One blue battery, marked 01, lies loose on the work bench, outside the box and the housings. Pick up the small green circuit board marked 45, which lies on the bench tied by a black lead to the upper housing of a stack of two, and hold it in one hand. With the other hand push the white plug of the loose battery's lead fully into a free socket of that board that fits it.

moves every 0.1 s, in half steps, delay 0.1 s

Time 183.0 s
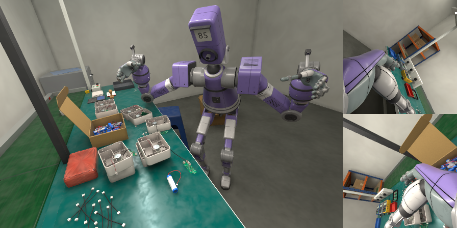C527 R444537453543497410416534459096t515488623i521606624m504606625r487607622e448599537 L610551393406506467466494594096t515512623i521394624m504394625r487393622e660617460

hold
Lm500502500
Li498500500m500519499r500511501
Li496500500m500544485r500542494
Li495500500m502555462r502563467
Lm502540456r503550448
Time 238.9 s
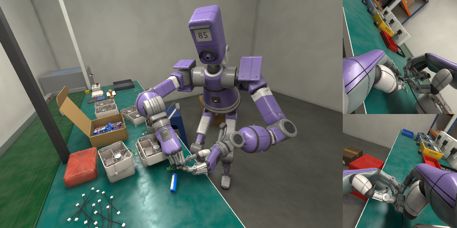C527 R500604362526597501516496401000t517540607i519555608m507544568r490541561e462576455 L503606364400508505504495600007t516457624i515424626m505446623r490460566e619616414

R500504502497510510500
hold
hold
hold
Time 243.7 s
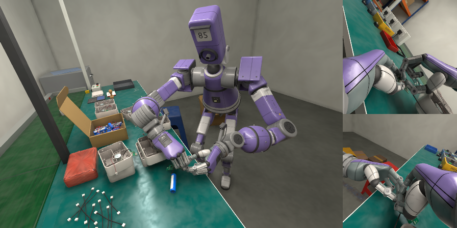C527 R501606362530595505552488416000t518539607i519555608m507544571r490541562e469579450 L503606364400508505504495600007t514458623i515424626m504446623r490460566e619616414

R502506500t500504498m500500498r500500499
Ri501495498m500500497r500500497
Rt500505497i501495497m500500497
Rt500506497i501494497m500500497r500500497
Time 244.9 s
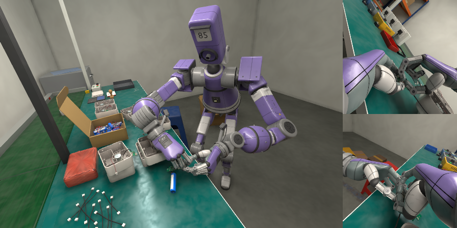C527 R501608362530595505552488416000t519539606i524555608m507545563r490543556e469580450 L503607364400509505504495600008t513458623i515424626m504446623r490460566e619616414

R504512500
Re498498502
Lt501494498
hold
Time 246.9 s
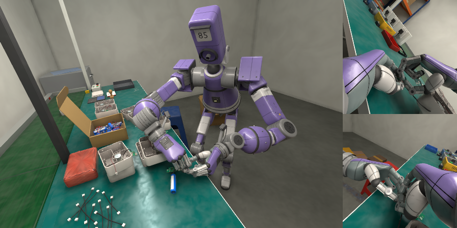C527 R502609362530595505552487416000t516539605i519555608m507545563r490543555e469580451 L503608363401509504504495600008t512457623i515423626m504444624r490460566e619616415

hold
hold
hold
R500514502
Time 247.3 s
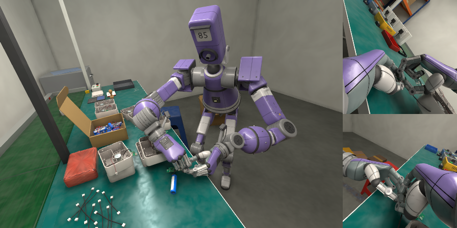C527 R502609362530595504552487416000t516539605i519555608m507545563r490543555e469580451 L503608363401509504504495600008t512457623i515423626m504444624r490460566e619616415

R500508502t504516492i503485491
R498504502t503512494i502488493
R498504502t503510496i502490495
R498502500t503508497i502492496
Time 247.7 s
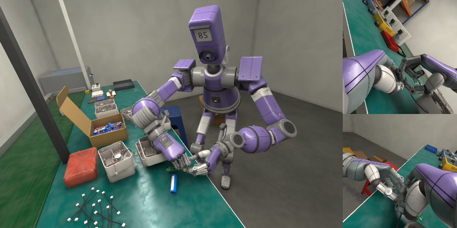C527 R501608362530595505552488416000t516539606i519555608m507545563r490543555e468579451 L503607363400509505504495600008t513457623i515423626m504444624r490460566e619616414

R500500500t501507497i500493496
R502502502t500506498i498494497
R500504502
Rt501505498i501495498 Lm500501500
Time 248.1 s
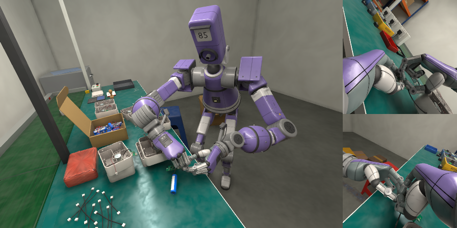C527 R501607362530595505552488416000t517539606i519555608m507545563r490543555e469579450 L503606363400508505504495600008t513457623i515423626m504445623r490460566e619616414

Rr500500501
Rm500500501
R500502500t501503499i501497498m500500503r500499503
Rt501499500i500501499m499500506r500499505
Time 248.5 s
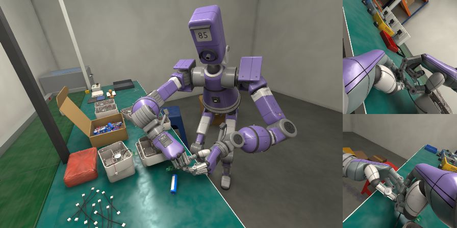C527 R501607362530595505552488416000t517539606i519555608m507545564r490543556e468579450 L503606364400508505504495600008t513457623i515423626m504445623r490460566e619616414

R500496500t501497500i500503499m499501507r500500507
R500494500498500502500i499503500m500500506r500499506
R500492500493500509500t500496501r500499505
R502494502489502515500m500500502r500498503
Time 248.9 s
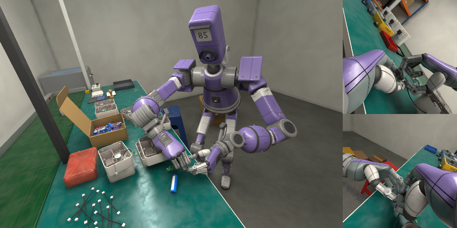C527 R501606362529596504553488416000t518537606i518558608m506545571r490541564e468578450 L503606364400508505504495600008t514457623i515424626m504446623r490460566e619616414

R502494502487502517500m500500502
R500494500487502517500 Lt499495498
R500496500491500511500
Rt500501500m500499501
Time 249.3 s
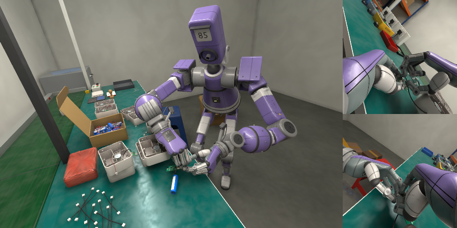C527 R501605362517598495553487416001t517535607i518558608m507544573r490540566e465579453 L503606363400508505504495600007t514457623i515424626m504446623r490460566e619616414

hold
hold
hold
hold
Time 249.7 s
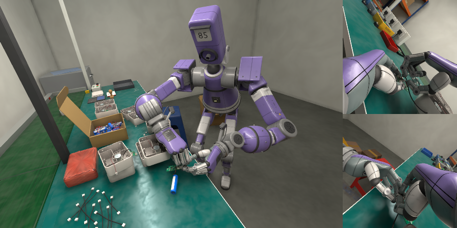C527 R501605362517598495553486417000t518536607i518558608m507543574r490540566e465579454 L503606363400508505504495600007t514457623i515424626m504446623r490460566e619616414

hold
R502500500492494507500
R502500502487488511500
R502500504485484513500
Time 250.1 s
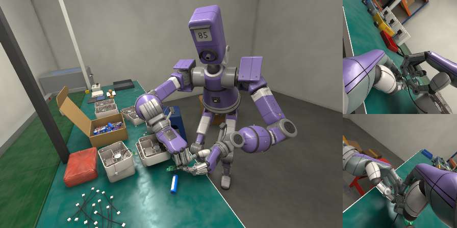C527 R501605362514599492556485419000t517536607i518558608m507543574r490540566e464579454 L503606363400508505504495600007t514457623i515424626m504446623r490460566e619616414

R502500504485484513500
R502500502483484513500
R502500502485486513500
R502500502491490509500
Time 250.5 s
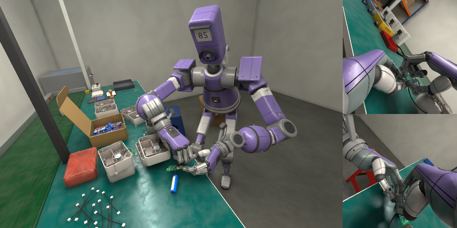C527 R501605362506598481567482428000t517536607i518558608m507543574r490540566e463580455 L503606363400508505504495600007t514457623i515424626m504446623r490460566e619616414

hold
hold
hold
R500498498504500496500
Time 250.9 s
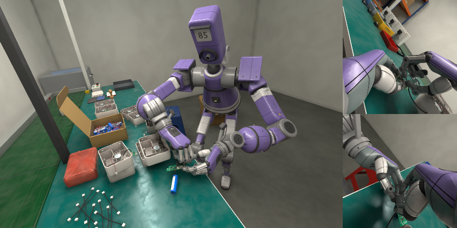C527 R501605362504598478570482430000t517536607i518558608m507543574r490540566e462581456 L503606363400508505504495600007t514457623i515424626m504446623r490460566e619616414

R502496498507498491500
hold
hold
hold
